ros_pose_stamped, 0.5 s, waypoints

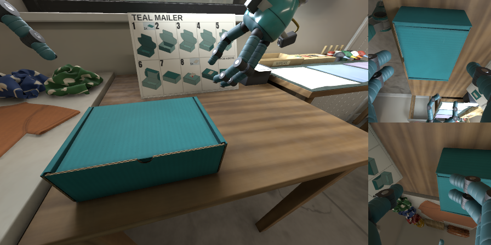R 471 -159 152, 29 50 -81, -95 8 -29, 62, tips 0 -45 146, 12 34 147, -12 34 147. L 392 146 204, 0 -42 -91, 100 1 -1, 100, tips 0 59 146, 12 -58 146, -12 -57 147. Base. Head -12 38. Camera 189 -18 236, 77 -16 -61, -21 -98 0
right_pose: {position: {x: 0.4706, y: -0.1588, z: 0.1525}, orientation: {x: -0.673, y: 0.674, z: 0.079, w: 0.294}}
right_gripper: {position: 0.0616}
right_thumb: {thumb_x: 0.0000, thumb_y: -0.0448, thumb_z: 0.1457}
right_index: {index_x: 0.0115, index_y: 0.0341, index_z: 0.1467}
right_middle: {middle_x: -0.0115, middle_y: 0.0336, middle_z: 0.1466}
left_pose: {position: {x: 0.3921, y: 0.1456, z: 0.2044}, orientation: {x: 0.688, y: 0.694, z: -0.153, w: 0.148}}
left_gripper: {position: 0.1001}
left_thumb: {thumb_x: 0.0000, thumb_y: 0.0594, thumb_z: 0.1455}
left_index: {index_x: 0.0115, index_y: -0.0582, index_z: 0.1464}
left_middle: {middle_x: -0.0115, middle_y: -0.0574, middle_z: 0.1466}
base: {forward: 0.0000, left: 0.0000, turn_left: 0.000}
head: {pan: -0.210, tilt: 0.662}

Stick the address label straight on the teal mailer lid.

right_pose: {position: {x: 0.5034, y: -0.2526, z: 0.1461}, orientation: {x: -0.668, y: 0.644, z: -0.057, w: 0.368}}
right_gripper: {position: 0.0299}
right_thumb: {thumb_x: 0.0000, thumb_y: -0.0241, thumb_z: 0.1457}
right_index: {index_x: 0.0115, index_y: 0.0207, index_z: 0.1468}
right_middle: {middle_x: -0.0115, middle_y: 0.0212, middle_z: 0.1467}
left_pose: {position: {x: 0.3922, y: 0.1456, z: 0.2043}, orientation: {x: 0.688, y: 0.694, z: -0.152, w: 0.148}}
left_gripper: {position: 0.1000}
left_thumb: {thumb_x: 0.0000, thumb_y: 0.0596, thumb_z: 0.1450}
left_index: {index_x: 0.0115, index_y: -0.0583, index_z: 0.1463}
left_middle: {middle_x: -0.0115, middle_y: -0.0578, middle_z: 0.1466}
